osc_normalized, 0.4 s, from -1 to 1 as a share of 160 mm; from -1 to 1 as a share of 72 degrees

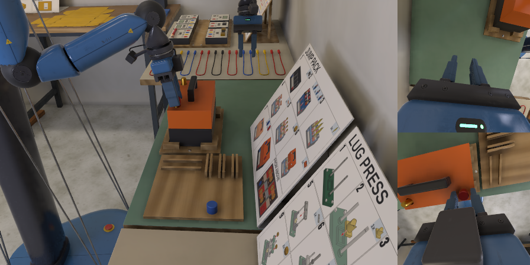R 441 -123 146, 20 -2 -98, -10 -99 0, 33. L 674 184 159, -4 -40 -91, -99 10 0, 32. Base. Camera 513 -1028 570, -1 86 -51, 100 -1 -4

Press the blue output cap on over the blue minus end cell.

[0.024, -0.087, 0.135, 0.000, 0.000, -0.007, 0.31, 0.000, 0.000, 0.000, 0.000, 0.000, 0.000, 0.33, 0.000, 0.000, 0.000]
